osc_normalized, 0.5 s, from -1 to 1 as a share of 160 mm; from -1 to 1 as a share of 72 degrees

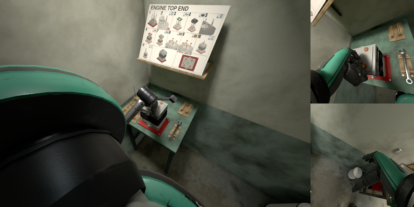R 378 -440 493, 0 0 -100, 100 0 0, 96, tips 15 -12 123, 21 106 124, 4 106 125, -13 107 122, -28 104 102. L 347 331 188, 0 -1 -100, -78 -63 1, 10, tips 18 -30 106, 18 -64 107, 7 -44 74, -10 -40 66, -21 -39 59. Base. Head 43 45. Camera 63 55 641, 51 48 -71, 68 -73 -1

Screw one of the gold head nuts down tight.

[0.000, 0.000, 0.000, 0.000, 0.000, 0.000, -1.00, 0.000, 0.000, 0.000, 0.000, 0.000, 0.000, 0.000, 0.000, 0.000, 0.000, 0.000, 0.000, 0.000, 0.000, 0.000, -0.007, -0.004, 0.005, 0.001, -0.004, 0.208, 0.97, 0.000, -0.032, 0.000, 0.004, 0.038, 0.001, 0.000, 0.000, 0.000, 0.000, 0.000, 0.000, 0.000, 0.000, 0.000, 0.000, 0.000, 0.000, 0.000, 0.000]
